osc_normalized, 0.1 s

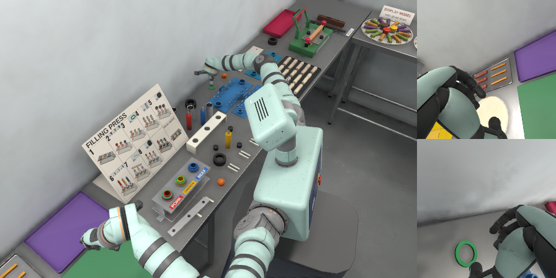R 558 -644 44, 0 -1 -100, 26 -96 1, 31, tips 13 9 91, 13 69 91, 5 37 63. L 452 438 335, 0 0 -100, -97 -26 0, 21, tips 14 -16 90, 14 -62 92, 5 -37 63. Base. Camera 59 691 1181, 24 -62 -75, -93 -36 0

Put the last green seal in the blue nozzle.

[0.001, -0.004, -0.054, 0.000, 0.000, 0.000, 0.23, 0.000, 0.000, 0.000, 0.000, 0.000, 0.000, 0.000, 0.000, 0.000, 0.000, 0.000, 0.000, 0.000, 0.000, 0.000, 0.49, 0.000, 0.000, 0.000, 0.000, 0.000, 0.000, 0.000, 0.000, 0.000, 0.000, 0.000, 0.000]
